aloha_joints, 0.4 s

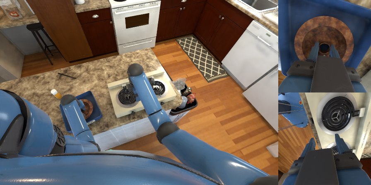R joints -39 31 81 0 -111 -82, 487 119 183, 0 0 -100, 85 52 0, 68. L joints 45 0 94 0 -83 0, 364 504 26, 14 15 -98, 72 -70 0, 39. Torso joints 845. Base. Camera 97 15 866, 51 11 -85, 21 -98 0
[0.793, 0.004, 1.645, 0.000, -1.440, 0.004, 0.41, -0.688, 0.534, 1.408, 0.000, -1.941, -1.431, 0.72, 0.845, 0.000, 0.000, 0.000]

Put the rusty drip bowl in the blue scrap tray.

[0.792, 0.004, 1.629, 0.000, -1.425, 0.004, 0.63, -0.688, 0.536, 1.405, 0.000, -1.940, -1.431, 0.72, 0.845, 0.000, 0.000, 0.000]
